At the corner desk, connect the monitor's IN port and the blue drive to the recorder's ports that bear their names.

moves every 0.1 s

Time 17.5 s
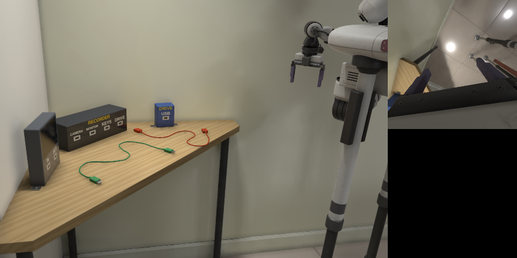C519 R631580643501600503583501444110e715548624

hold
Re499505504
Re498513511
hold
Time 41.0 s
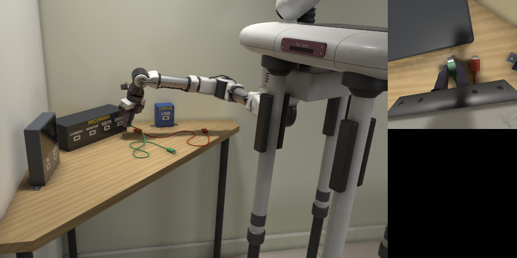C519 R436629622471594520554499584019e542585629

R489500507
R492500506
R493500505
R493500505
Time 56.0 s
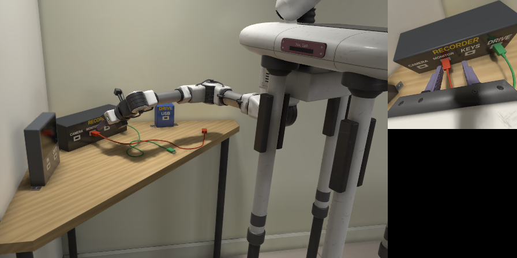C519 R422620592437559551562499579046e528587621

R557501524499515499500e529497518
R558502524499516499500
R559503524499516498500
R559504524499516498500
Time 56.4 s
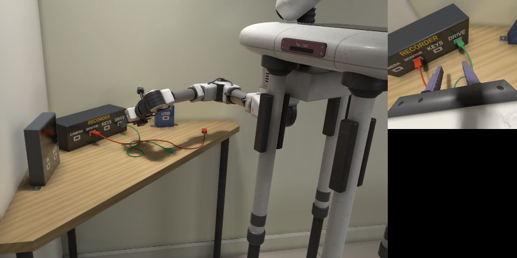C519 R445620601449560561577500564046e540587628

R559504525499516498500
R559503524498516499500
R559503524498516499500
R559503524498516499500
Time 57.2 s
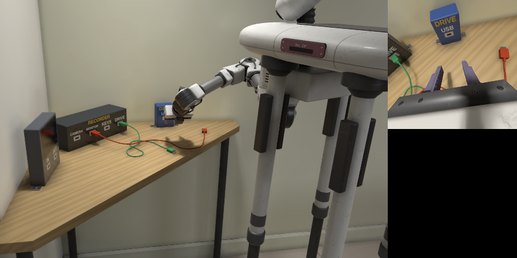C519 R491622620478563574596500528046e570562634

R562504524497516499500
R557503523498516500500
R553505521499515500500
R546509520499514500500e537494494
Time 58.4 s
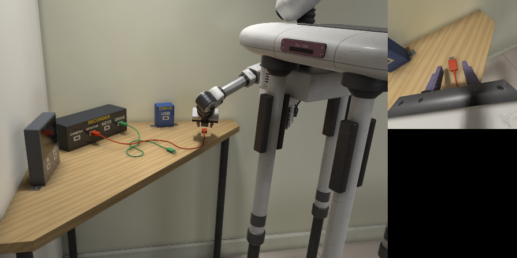C519 R523630635504566575600500495046e595560633

hold
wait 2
R500502505500499500500
R501505510500497500500
R501513513500497500500
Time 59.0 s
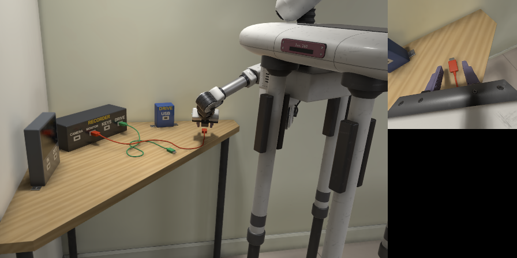C519 R523631637503566575600500496046e597560632

R500518512500497500500
R499517509
R500512506500499500460
R500507503500500500460
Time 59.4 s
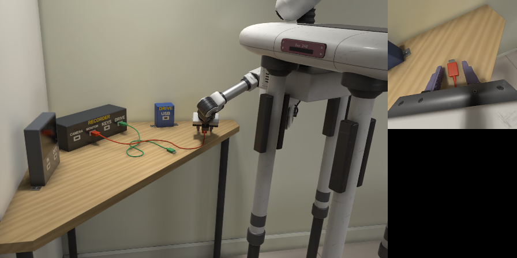C519 R523637641501566575600499499046e598563633

R500503501500500500460
R500501500
hold
R500501500499500500467
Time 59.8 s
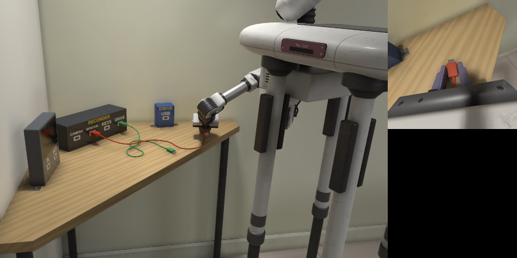C519 R523638641501566575600499499023e598563633

hold
hold
R499501500500500500500
hold
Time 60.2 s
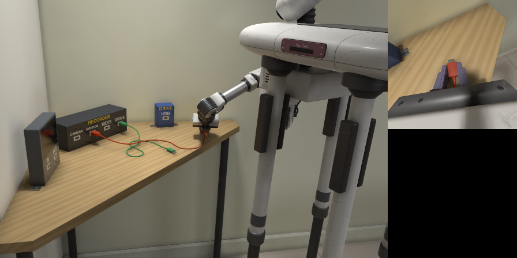C519 R523638641501567575600499499022e598563633

hold
hold
R500494499500499500500
R498486498499497500500
R493474493499494500500
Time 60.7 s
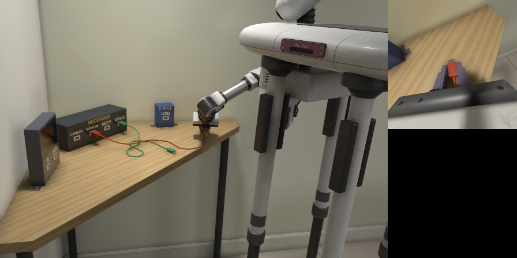C519 R523635641500567574600499501022e599562633

R484468487497490500500
R468473480495487500500e490484497
R454485475493485499500e474492503
R447493470492484499500
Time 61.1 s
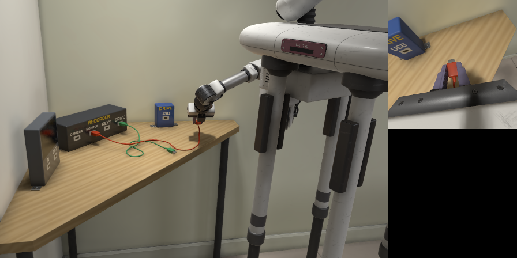C519 R512625634489571569599499517022e595556631

R446496468492483498500
R448496466493483498500
R448496465494483498500
R450497463495484499500
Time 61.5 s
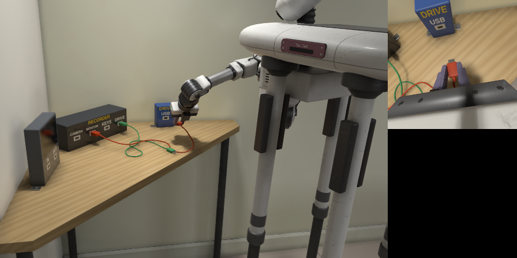C519 R491624620477578558592499539022e579558633

R451497462495483499500
R452498461496483499500
R453498460497483498500
R455498458498483499500
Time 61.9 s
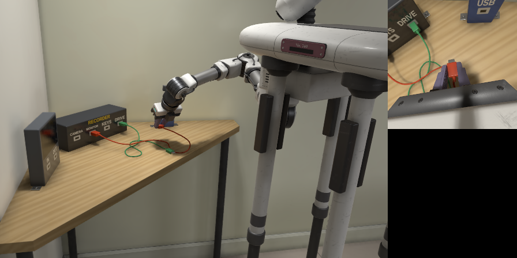C519 R471623605467582547581499559022e561560632

R456498457498483499500
R457498456499483500500
R458499455500484500500
R460500454500484501500
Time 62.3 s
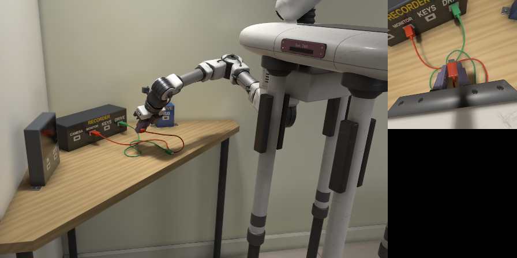C519 R454622587458583537565499576022e544561626

R461500452500483502500
R462500451501483502500
R463500450501483503500e465501478
R465500450501484504500e467502477
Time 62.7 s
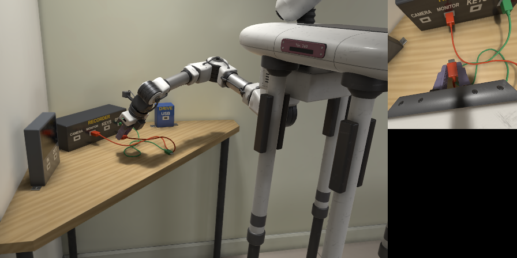C519 R439622567449581527546499589022e529563618

R467501449501484504500
R468501448501484505500
R468502447501484506500
R469502446501484507500
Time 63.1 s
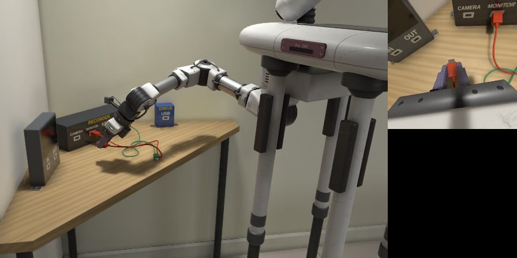C519 R426623546439578516526500597022e516565608

R471502445501484507500
R473502444501484508500
R474503446501484508500
R473506453500486507500
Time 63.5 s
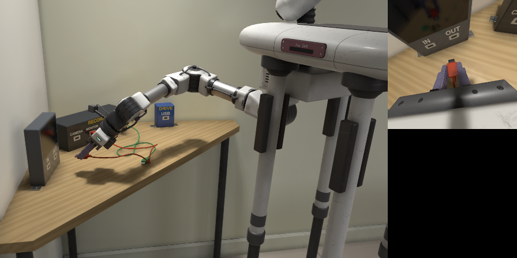C519 R415624524429571503504500600022e506570597

R471509463500488506500e484512478
R474509478499492504500
R479507491
R486503499
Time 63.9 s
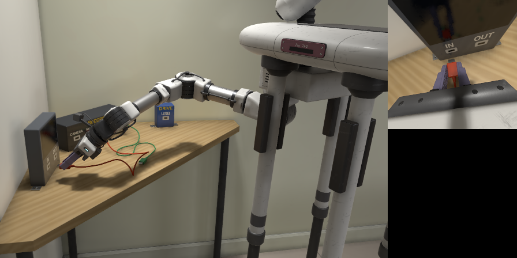C519 R405627513426567494492500600022e501574589

R492501501500499500500
R496500500
R498500501500500500500
R499500500
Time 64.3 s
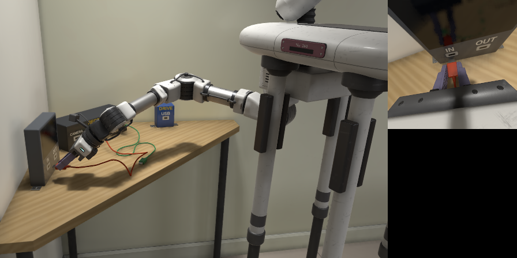C519 R402628513426567493491500600022e500575588

hold
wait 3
R495500501501500501500
R491501502502500501500
R489501502
